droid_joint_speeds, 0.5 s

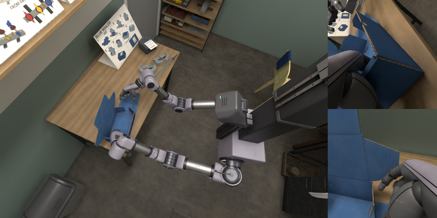R joints 59 -2 81 26 -94 29, 707 -133 945, 3 62 -79, 100 -3 1, 37, tips 15 11 124, 24 83 125, 5 44 74, -11 40 66, -27 38 59. L joints 64 -7 60 28 -97 -80, 719 122 848, 38 7 -92, -3 100 6, 75, tips 15 -1 125, 25 -92 125, 5 -92 126, -15 -92 122, -37 -92 108. Torso joints 218. Base. Camera 475 345 1940, -2 -43 -90, -98 -17 10

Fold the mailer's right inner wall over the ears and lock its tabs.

[-0.11, -0.10, 0.01, -0.31, 0.13, -0.21, 0.61, 0.000, 0.000, 0.000, 0.000, 0.000, 0.000, 0.000, 0.000, 0.000, 0.000, 0.000, 0.000, 0.000, 0.000, 0.000, 0.04, -0.06, -0.07, -0.18, 0.01, 0.00, 0.21, 0.000, 0.000, 0.000, 0.000, 0.000, 0.000, 0.000, 0.000, 0.000, 0.000, 0.000, 0.000, 0.000, 0.002, 0.001, 0.000, 0.000, 0.000, 0.000]
